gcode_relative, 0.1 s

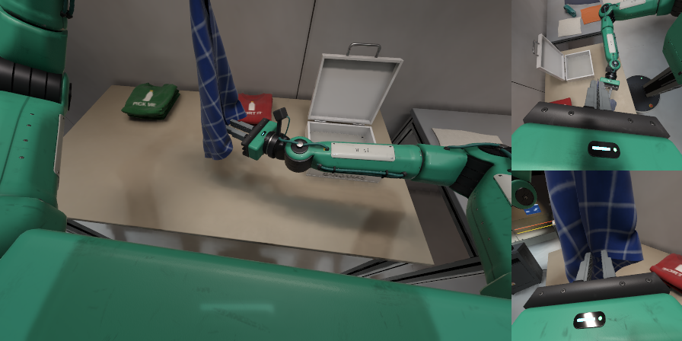R 540 138 1076, 41 91 -4, 91 -41 1, 18. L 557 157 1400, -5 -73 -68, -94 27 -23, 2. Base. Head 8 55. Camera 127 11 1471, 56 8 -82, 14 -99 0

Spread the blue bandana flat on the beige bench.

T1 G91 G1 X-0.6 Y2.0 Z0.8 A0.0 B0.0 C0.0 S9.4
T2 G91 G1 X0.0 Y0.0 Z0.0 A0.0 B0.0 C0.0 S5.0
